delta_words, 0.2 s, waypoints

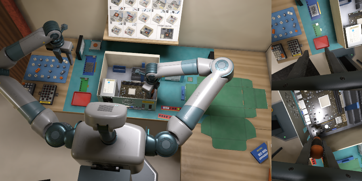R 74 1385 680, 1 100 -1, 55 1 84, 29. L -396 1184 782, 0 100 0, 98 0 -22, 50. Base. Camera 2401, -1 89 45, 100 1 0

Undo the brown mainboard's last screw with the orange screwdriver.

R right 1 up 5 cw 28 close 9 L right 0
